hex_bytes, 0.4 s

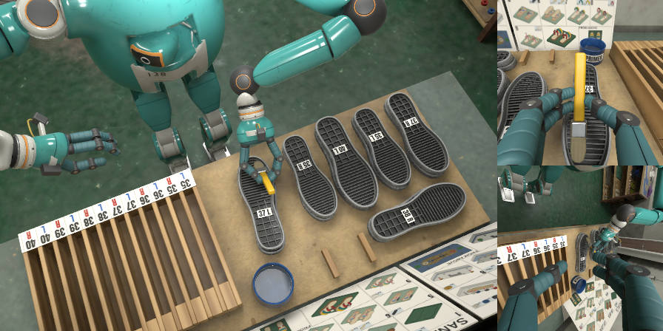R -307 810 355, 66 70 27, 65 -71 28, 36, tips 0 -27 146, 12 26 147, -12 26 147. L 18 1003 377, 19 58 -79, -97 -1 -24, 10, tips 0 13 145, 12 -15 146, -12 -14 146. Base. Camera 1118, -2 93 38, 100 2 0

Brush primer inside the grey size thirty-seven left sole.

800800800800800800B758008008008008008008008008009607999F4800800800FFF800800800800800800800800800800800800
